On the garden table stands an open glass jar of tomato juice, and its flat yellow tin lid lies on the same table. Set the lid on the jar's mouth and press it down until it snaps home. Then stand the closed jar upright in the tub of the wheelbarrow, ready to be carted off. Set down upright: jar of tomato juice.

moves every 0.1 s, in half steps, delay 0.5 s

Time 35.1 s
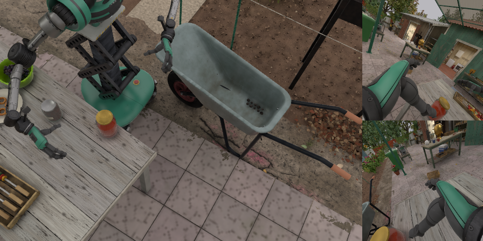C564 R386840387577558525530501405096t515475615i521619616m504619617r487620614l472614595e335814480 L481824484430533436438519577096t515525615i521381616m504380617r487380614l472384593e515800612

R453404497e496456485 L446464434514504500500e459416416
R455408498e502456480 L455468445513502499500e457434432
R460414499498502499500 L467476460508502498500
R466428501 L481486475506502499500
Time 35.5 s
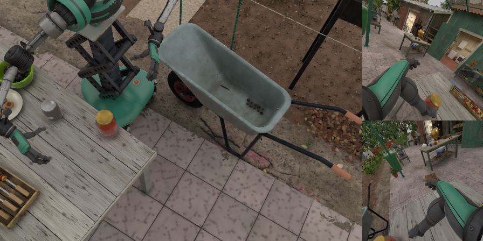C564 R376822379577559523528500404096t515475615i521619616m504619617r487620614l472614595e335805473 L465818469428541444441508581096t515525615i521381616m504380617r487380614l472384593e514783591

R474444502501500498500e515476479 L492492490
R484466501
R496486499
hold
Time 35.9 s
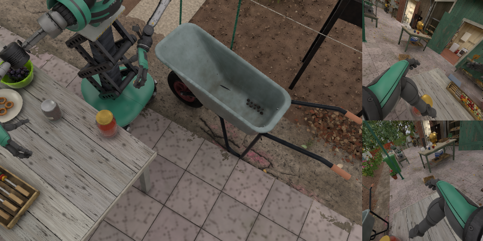C564 R365802378578559522527500404096t515475615i521619616m504619617r487620614l472614595e335796469 L455811456427546450444501583096t515525615i521381616m504380617r487380614l472384593e506768575

R500500500
hold
hold
hold
